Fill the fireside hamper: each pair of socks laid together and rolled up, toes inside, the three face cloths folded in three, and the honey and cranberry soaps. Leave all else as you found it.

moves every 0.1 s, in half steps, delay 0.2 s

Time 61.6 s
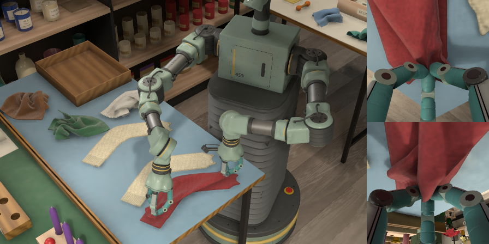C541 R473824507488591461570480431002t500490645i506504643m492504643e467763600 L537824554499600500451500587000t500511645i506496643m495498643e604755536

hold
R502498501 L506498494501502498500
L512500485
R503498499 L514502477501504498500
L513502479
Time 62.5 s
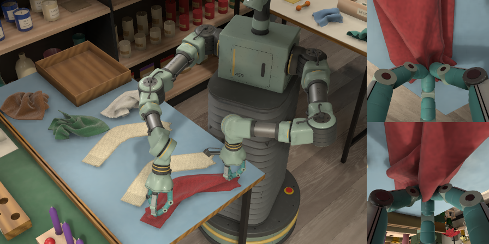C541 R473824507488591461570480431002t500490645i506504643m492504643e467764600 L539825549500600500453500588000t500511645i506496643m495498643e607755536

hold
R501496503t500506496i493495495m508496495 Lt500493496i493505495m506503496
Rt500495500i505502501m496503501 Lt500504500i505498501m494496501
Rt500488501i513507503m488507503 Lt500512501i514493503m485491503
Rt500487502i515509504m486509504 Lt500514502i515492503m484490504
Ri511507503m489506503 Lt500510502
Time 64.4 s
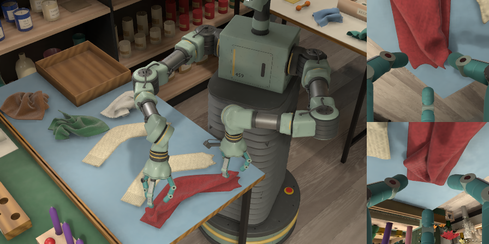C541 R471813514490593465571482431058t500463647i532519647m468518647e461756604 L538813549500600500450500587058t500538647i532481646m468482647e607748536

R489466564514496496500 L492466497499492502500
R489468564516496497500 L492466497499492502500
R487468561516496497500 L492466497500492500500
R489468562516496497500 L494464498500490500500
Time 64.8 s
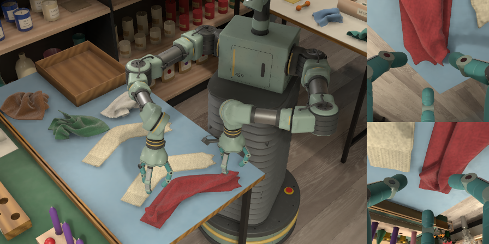C541 R469807525492596473572488432060t500462647i533519647m467519647e455750609 L537808548500600500445501584060t500538647i533481646m467481647e606744537

R489468562516496497500 L494464498500490500500
R490468560513496498500 L494468500500490500500
R495478540509496499500 L496478501
R497488520
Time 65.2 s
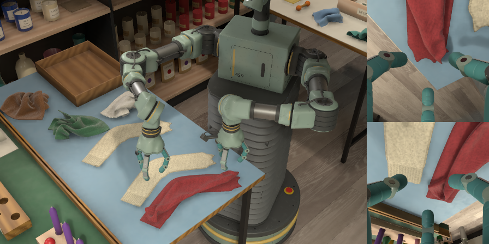C541 R467802537494598483574493433060t500462647i533519647m467519647e450745615 L535802547500600500440500580060t500538647i533481646m467481647e605741537

L502496501
hold
hold
hold
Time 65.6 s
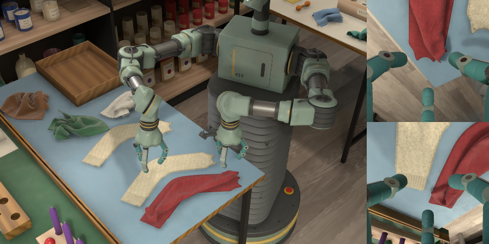C541 R466799542495599486575495434060t500462647i533519647m467519647e449743618 L535799547500600500438500579060t500538647i533481646m467481647e604739538

hold
R513498506502496501500t500505500i495497500m505497500 L506496494504486499500t500508500i507496500m493496500
R524500510504492499500 L512496483510474497500t500516500i514492500m486491500
R534502512504490499500t500505500 L517496476512462496500t500523500i520488500m479488500
R534502512504490499500i497498499m503498499 L517496476514462496500t500526500i523487500m477486500
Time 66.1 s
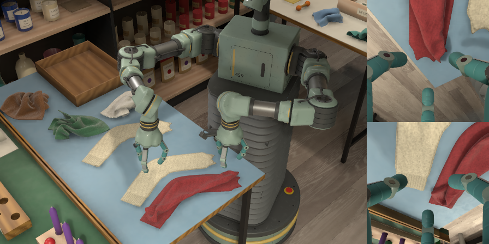C541 R466799542495599487575495434058t500463647i532519647m468518647e449743618 L535799547500600500437500578062t500540647i534480646m466481647e605739538

R534502512503490499500t500508498i491494497m510494497 L516494478514462496500t500526499i524486499m476486499
R533502514504490499500t500502499i497498499m504498499 L516494478515462494500t500518500i519489499m481489499
R533502514504490499500t500500501i501501501m499501501 L517494476515462494500m489494499
R535502514504490499500t500497501 L517496476513460494500t500506500
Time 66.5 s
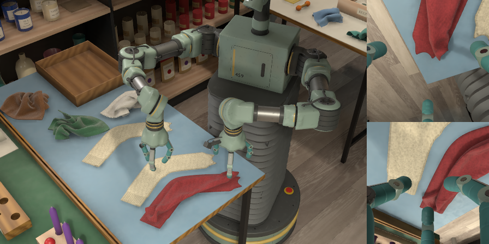C541 R471800544496599489579496438047t500468647i527516646m473516646e449742617 L537799543502600508423496563114t500566647i556468647m444467648e607741537

R533500514503490499500 L517496476512462496500
R533500514503490499500 L516496478512462496500t500501500
R533502514504488499500 L516496478514462496500
R533502514504488499500 L517496476514462496500t500499500
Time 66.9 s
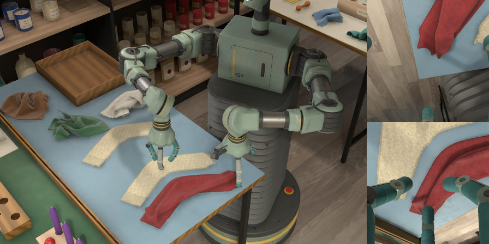C541 R478801546497600491583497444045t500469647i526515647m474515647e450742616 L540798538502598518408495539142t500583647i571459646m429459647e609742537

R533502514504490499500 L517494476514462496500
R531502513503490499500 L517494476515462494500
R533502514503490499500 L516494478515462494500
R533502514504490499500 L516496478515462494500
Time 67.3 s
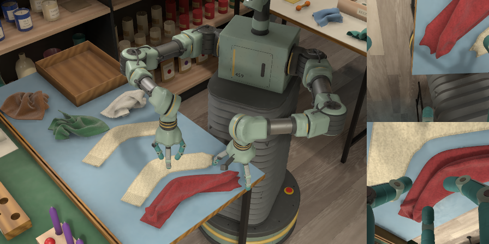C541 R484802548498600494586498450046t500469646i527516647m474515647e451742614 L543798534499596527401494516142t500582647i571459646m429459647e612744536

R533502514504490499500 L516496478512462496500
R531502513504490499500 L516496478512462496500
R531502513503488499500 L516496478512462496500
R533502514504490499500 L518496479515462494500e505522498
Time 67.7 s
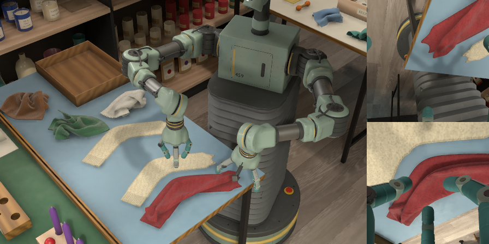C541 R489803550499600496589499455046t500469646i527516647m474515647e453742613 L545797530495593535400498491142t500582647i571459646m429459647e614746536

R533502514504490499500 L518496479515462494500e507522498
R533502514504490499500 L518496479514462496500e511516499
R531502513503490499500 L516494478514462496500e512512502
R536504512503488499500 L515496480512460496500
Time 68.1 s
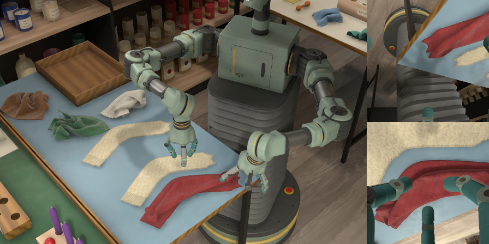C541 R495803552499600498592500461046t500469646i527516647m474515647e455743611 L548797525488590541406503467142t500582647i571459646m429459647e617749536

R551508507502482501500 L515494480515460494500
R570518501502478501500 L517494481515460494500
R584528495500474500500 L518496479515462494500
R589530493500472500500 L518496479514462496500
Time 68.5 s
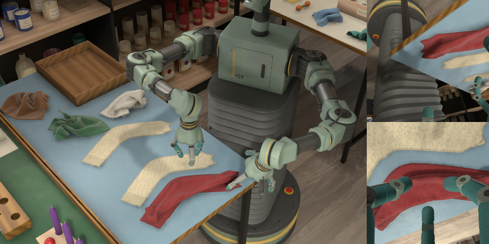C541 R502804554500600500595500469046t500469646i527516647m474515647e457743608 L551796521480587545417509445142t500582647i571459646m429459647e620751536

R589528495500472500500 L516496478514462496500
R589528495500472500500 L515496480515460494500
R586528496498474499500 L515494480513460494500
R586528496499472497500 L515494480513460494500
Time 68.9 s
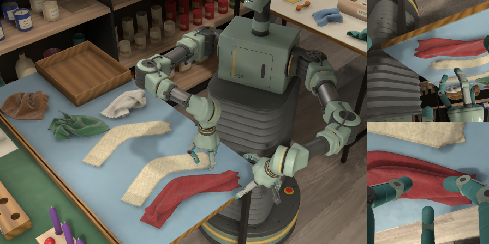C541 R518810552499600501599501485046t500469646i527516647m474515647e467746600 L554796517471583547433517428142t500582647i571459646m429459647e624753536

R586528496501472498500 L515494480514460496500
R582526494500474500500 L515496482514464496500
R556516498500482500500 L510496489510474497500
R527506501498492499500
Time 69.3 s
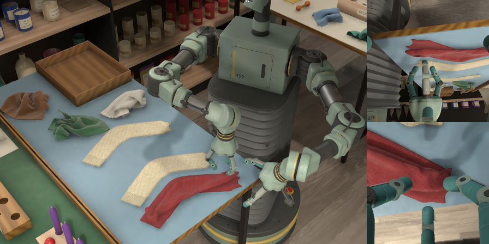C541 R534816551500600501600500503046t500469646i527516647m474515647e478750593 L556795512462580546453526416142t500582647i571459646m429459647e627755536

L499496504
hold
hold
hold
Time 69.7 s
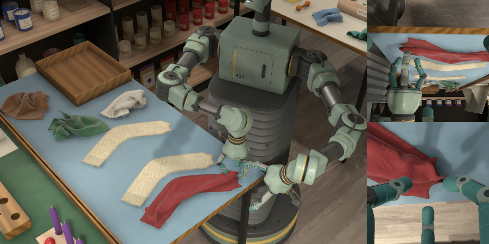C541 R541818550500600500599500511046t500469646i527516647m474515647e484751590 L558795510458579545464531412142t500582647i571459646m429459647e629756536

hold
R499498502
R497498501
L498496506
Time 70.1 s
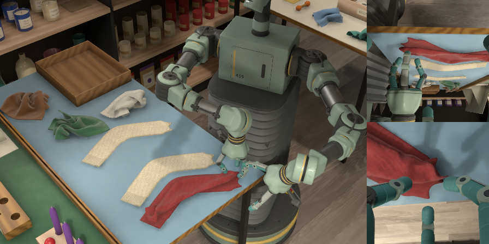C541 R541818550500600500599500511046t500469646i527516647m474515647e484751590 L558795510458579545464530412142t500582647i571459646m429459647e629756536

hold
hold
hold
R497508503499500504500
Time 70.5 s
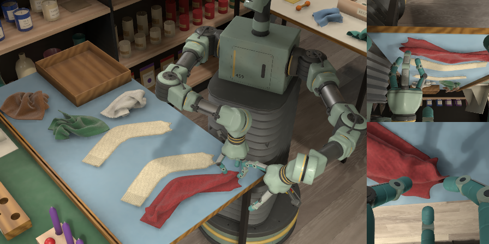C541 R541818550500600500599500511046t500469646i527516647m474515647e484751590 L558795510458579545464530412142t500582647i571459646m429459647e629756536

R497520503500500506500
R496528505499500508500
R497530503499500508500
R495530502499500510500
R497528503497500509500
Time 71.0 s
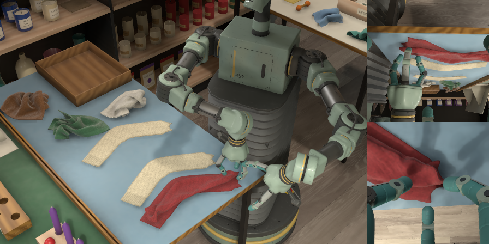C541 R541821550497600500599503511046t500469646i527516647m474515647e485753590 L558795510458579545463530412142t500582647i571459646m429459647e629756536

hold
R499506504
hold
hold
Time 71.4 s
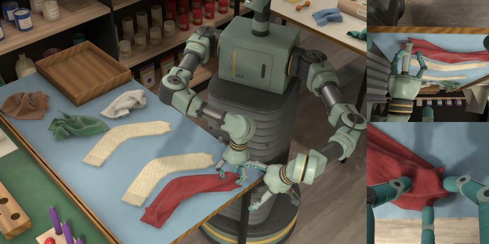C541 R540827550491600499599509510046t500469646i527516647m474515647e487755589 L558795510458579545464530412142t500582647i571459646m429459647e629756536

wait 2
R499500504
R499502504
R499504504
R499504502
R499504502
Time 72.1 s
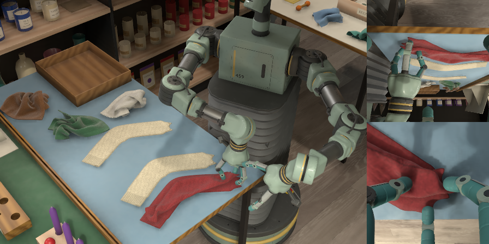C541 R540827550491600499599509510046t500469646i527516647m474515647e487755589 L558795510458579545463530412142t500582647i571459646m429459647e629756536

R499504502
hold
R497502503502500501500m499500500
hold
Rt500500501
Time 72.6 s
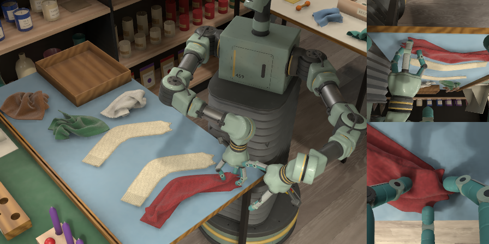C541 R540828550491600498599509510045t500469646i527516647m474515646e487755589 L558795510458579545463530412142t500582647i571459646m429459647e629756536

hold
Rt500503501i498498500m502499501
Rt500506498i492495497m507496498
R499504504t500512496i484491494m515491495
Rt500515494i481489492m518490492
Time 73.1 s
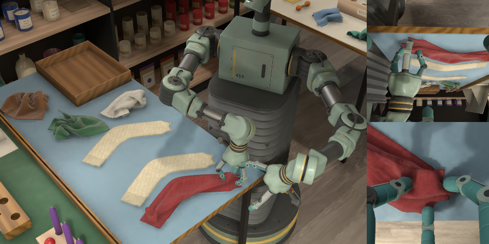C541 R540828550491600499599509510045t500470647i526515647m474515646e487755589 L558795510458579545464530412142t500582647i571459646m429459647e629756536

R501500503t500509497i490494496m510494496
R501500503t500503500i498499500m502499500
R499500502t500499502i503502503m497501503
R499502502t500498502i504503503m496502503
